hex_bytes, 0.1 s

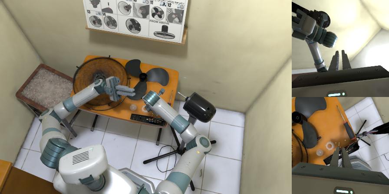R 2 1502 636, 4 99 17, 63 11 -77, 11. L -109 1227 624, 76 -51 -42, -14 -75 65, 12. Base. Camera 2259, -3 90 44, 100 3 0

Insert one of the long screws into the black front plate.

7ED7C38A07B17C18ADE91800800800800800800E7D800800800
